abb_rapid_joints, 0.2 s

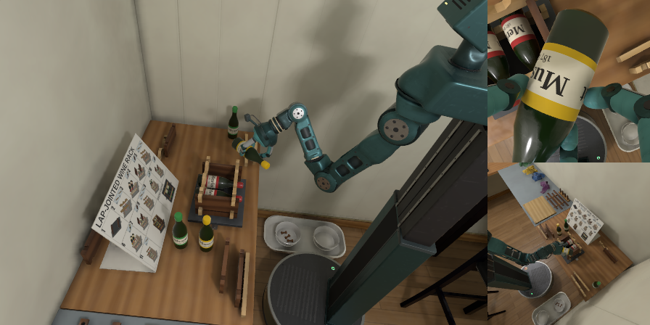R joints 27 14 125 44 -100 122, 488 -111 239, 36 -8 -93, -64 -74 -18, 47, tips 0 -48 152, 20 12 149, -21 12 149. Torso joints 773. Base. Camera 359 739 1026, 13 -70 -71, -96 -28 10
MoveAbsJ [27.3,14.1,125.2,44.1,-100.1,122.1], vmax, fine, tool0;
g_MoveTo 47.2;
Set_thumb [0.0,-47.8,152.2];
Set_index [20.4,11.8,149.0];
Set_middle [-21.1,12.2,149.4];
Set_torso [772.9];
Set_base [0.0,0.0,0.0];

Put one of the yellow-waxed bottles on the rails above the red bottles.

MoveAbsJ [19.7,15.7,123.3,40.4,-102.1,112.7], vmax, fine, tool0;
g_MoveTo 32.0;
Set_thumb [0.0,-3.8,134.2];
Set_index [13.4,-11.2,141.0];
Set_middle [-3.1,-13.8,133.4];
Set_base [0.2,0.0,0.0];
